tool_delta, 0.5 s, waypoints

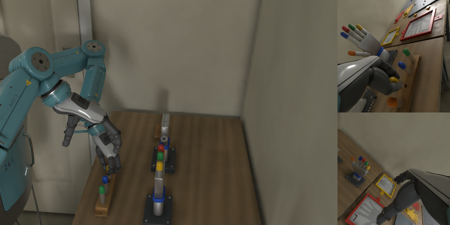R -157 525 695, 0 100 0, 100 0 -5, 96, tips 15 -12 123, 21 106 124, 4 106 125. L -171 856 987, 1 100 0, -78 1 63, 10, tips 15 -34 124, 24 -57 125, 6 -61 125. Camera 1735, 2 53 85, 100 -4 0

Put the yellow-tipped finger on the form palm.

R501500500500500500500 L450491421499501500490t501488497i499505498m500507497
